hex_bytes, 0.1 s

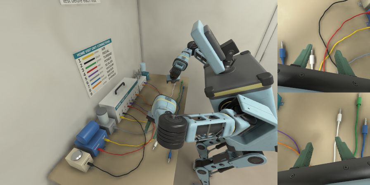R 254 623 1063, -2 79 62, 100 4 -2, 56. L 13 623 483, -45 76 -48, -73 0 68, 56. Base. Camera 729, -5 56 83, 100 9 0

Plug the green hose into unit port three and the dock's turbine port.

8898E789F7578128967E77637807AF88A8057507CF800800800
